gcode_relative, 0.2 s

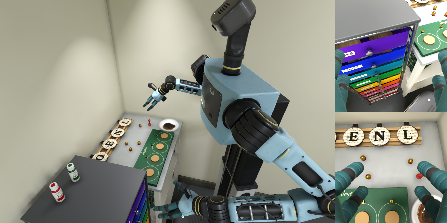R 331 -459 281, 59 -25 -77, -40 -92 -2, 66, tips 19 -42 131, 19 40 131, -19 40 131, -19 -40 131. L 295 179 236, 63 -57 -52, -68 -74 -1, 112, tips 19 66 131, 19 -66 131, -19 -66 131, -19 66 131. Base. Camera 362 591 939, -12 -82 -57, -99 14 0

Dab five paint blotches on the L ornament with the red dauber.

T1 G91 G1 X2.4 Y-9.0 Z2.5 A0.1 B0.9 C-0.5 S70.0
T2 G91 G1 X0.3 Y-0.2 Z-0.1
